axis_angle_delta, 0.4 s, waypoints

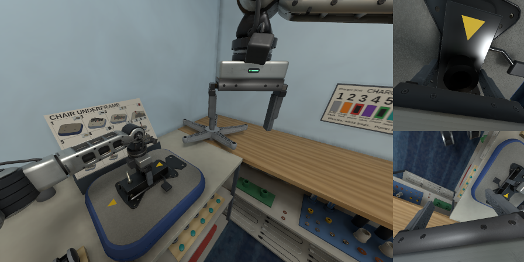R 395 -83 431, 0 0 -100, 0 100 0, 110. L 537 240 119, 0 0 -100, -64 -77 0, 86. Base. Head 2 27. Camera 132 3 548, 89 3 -46, 3 -100 0

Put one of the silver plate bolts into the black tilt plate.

right position: -0.1 -0.1 0.0
left position: -0.1 0.0 4.7; rotation: 0.07 0.42 -0.91 0.2; gripper: 9.5
